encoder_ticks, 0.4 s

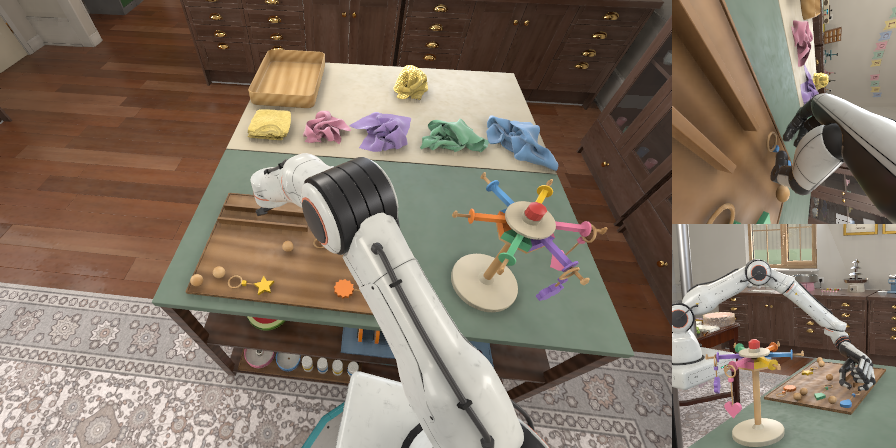R joints -46 57 76 -86 69 49, 664 327 813, 8 -65 -75, 99 13 0, 10, tips 25 44 155, 25 89 156, 9 62 106, -14 57 94, -31 56 85. Torso joints 523. Base. Camera 15 178 1587, 60 15 -79, 25 -97 0
1530,2695,2916,1074,2829,2600,10,25,44,155,25,89,156,9,62,106,-14,57,94,-31,56,85,523,0,0,2048

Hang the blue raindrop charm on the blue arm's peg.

1528,2757,2879,1015,2876,2587,10,25,44,155,25,89,156,9,62,106,-14,57,94,-30,56,85,523,0,0,2048
